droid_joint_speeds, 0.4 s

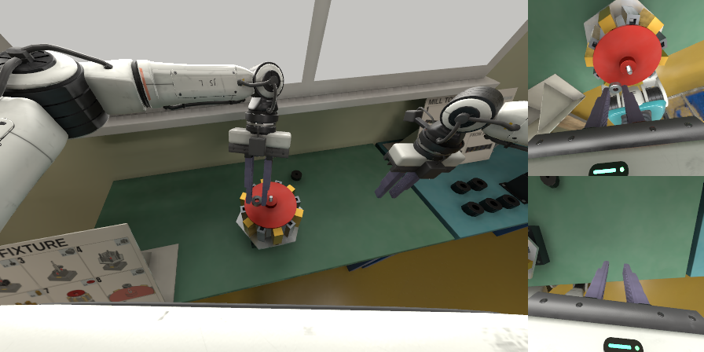R joints 97 68 -104 109 -90 82 -140, 423 -345 177, 0 0 -100, 0 -100 0, 31. L joints 95 9 -101 76 -57 97 -123, 372 23 221, -49 6 -87, -14 -99 1, 27. Torso joints 400. Base. Head 1 52. Camera 145 1 602, 62 1 -79, 2 -100 0

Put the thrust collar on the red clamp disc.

[0.00, 0.00, 0.00, 0.00, 0.00, 0.00, 0.00, 0.76, -0.04, -0.27, 0.03, -0.47, 0.05, 0.08, 0.03, 1.00, 0.000, 0.000, 0.000, 0.000, 0.00, 0.00]
